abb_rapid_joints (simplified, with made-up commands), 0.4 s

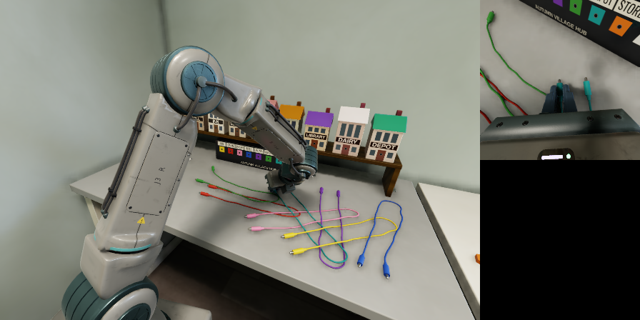R joints 26 24 -19 109 62 53 -113, 541 -239 18, 56 31 -77, 49 -87 0, 10. Torso joints 310. Base. Camera -112 -253 430, 88 19 -43, 21 -98 1
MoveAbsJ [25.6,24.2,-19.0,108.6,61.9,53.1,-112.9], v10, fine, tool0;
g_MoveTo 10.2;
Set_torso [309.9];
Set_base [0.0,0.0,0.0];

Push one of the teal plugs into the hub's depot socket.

MoveAbsJ [23.3,20.2,-20.3,109.5,60.5,50.4,-105.3], v80, fine, tool0;
g_MoveTo 0.0;
Set_base [-0.1,0.0,0.0];
